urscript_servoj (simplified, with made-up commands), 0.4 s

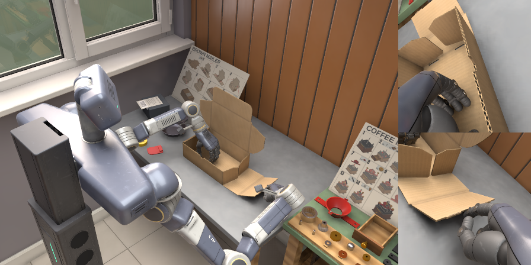R joints 62 50 -60 76 76 -75 -32, 534 -295 36, -6 24 -97, 84 54 8, 0, tips 33 78 95, 28 109 122, 5 40 64, -10 38 59, -22 38 55. L joints 13 54 -40 58 58 -87 -58, 572 73 21, -2 12 -99, -16 98 12, 35, tips 15 -22 125, 21 -72 125, 4 -72 125, -13 -72 122, -28 -75 109. Torso joints 447. Base. Camera -392 -818 1175, 57 55 -61, 70 -72 1
right: servoj([1.0848, 0.8722, -1.0498, 1.3220, 1.3347, -1.3006, -0.5652])
right: rq_move(255)
right: set_thumb([0.033, 0.078, 0.095])
right: set_index([0.028, 0.109, 0.122])
right: set_middle([0.005, 0.040, 0.064])
right: set_ring([-0.010, 0.038, 0.059])
right: set_little([-0.022, 0.038, 0.055])
left: servoj([0.2270, 0.9411, -0.6933, 1.0134, 1.0070, -1.5104, -1.0125])
left: rq_move(162)
left: set_thumb([0.015, -0.022, 0.125])
left: set_index([0.021, -0.072, 0.125])
left: set_middle([0.004, -0.072, 0.125])
left: set_ring([-0.013, -0.072, 0.122])
left: set_little([-0.028, -0.075, 0.109])
set_torso([0.447])
set_base([0.000, 0.000, 0.0000])

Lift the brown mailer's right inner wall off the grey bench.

right: servoj([1.0504, 0.7789, -1.0592, 1.3002, 1.3808, -1.2268, -0.5870])
right: set_thumb([0.033, 0.079, 0.094])
right: set_index([0.030, 0.111, 0.121])
left: servoj([0.2227, 0.9339, -0.7039, 1.0021, 0.9916, -1.4998, -1.0134])
left: rq_move(146)
left: set_thumb([0.015, -0.021, 0.124])
left: set_index([0.020, -0.084, 0.127])
set_base([0.000, 0.000, -0.0001])
